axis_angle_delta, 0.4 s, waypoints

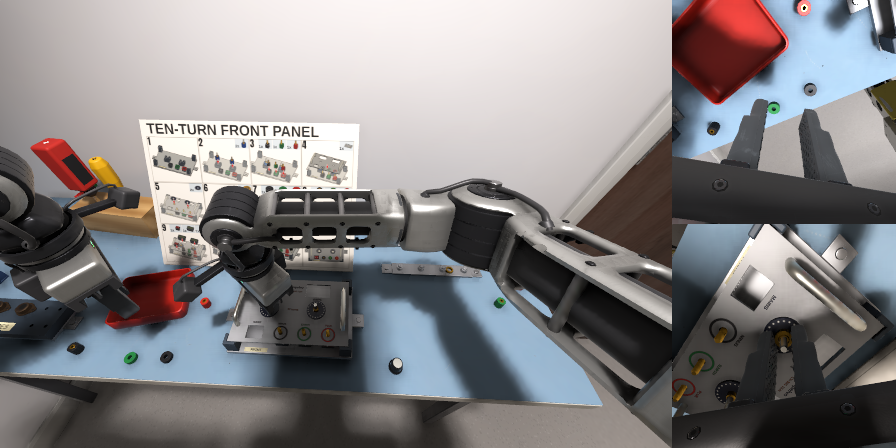R 334 120 56, 0 0 -100, 66 75 0, 14. L 300 311 132, 0 0 -100, -65 -76 0, 28. Base. Head 0 46. Camera 121 0 475, 70 0 -72, 0 -100 0

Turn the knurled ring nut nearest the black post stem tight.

right position: 0.0 -0.1 -0.1; rotation: 0.00 0.00 -1.00 29.0; gripper: 2.9
left position: 0.0 0.0 0.0; rotation: 0.88 -0.46 -0.10 0.1
base: 0.0 0.0 0.0
